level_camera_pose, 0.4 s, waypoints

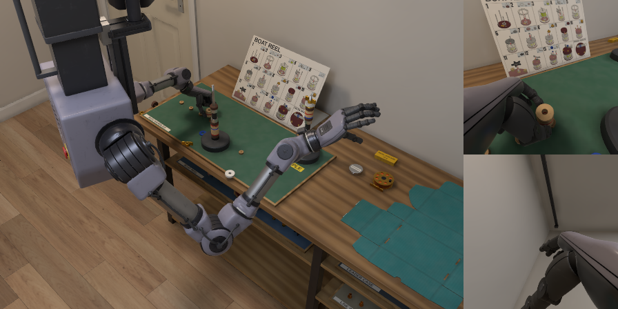R 361 874 1125, 98 18 8, 19 -98 -1, 96, tips 15 -12 123, 26 105 124, 5 106 125, -16 106 122, -40 102 103. L -120 1324 1799, 26 87 -41, -76 -8 -64, 14, tips 15 -26 124, 22 -65 126, 5 -45 63, -12 -43 55, -28 -41 51. Base. Camera 1369, -1 66 75, 100 1 0
R590718531598518508519402499096t500500500i500500500m500500500r500500500l500500500 L470831700526587459424492436014t500500500i500500500m500500500r500500500l500500500 B500500500

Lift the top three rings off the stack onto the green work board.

L471834697526587459424492436000t502488498i499512497m500501500r500501501l500501500
